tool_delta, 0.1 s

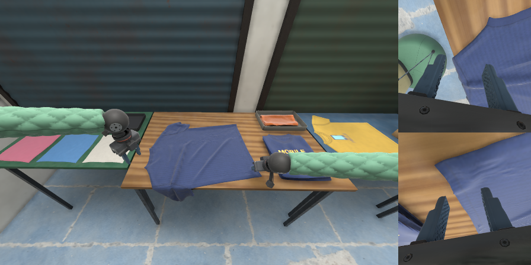R 320 655 449, -3 87 49, -100 0 -6, 44. L -306 522 418, 0 100 0, 50 0 86, 50. Base. Head 0 41. Camera 1514, 0 66 75, 100 0 0

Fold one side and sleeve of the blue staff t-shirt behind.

R465502496500516499497 L501501501500500500500 E500500
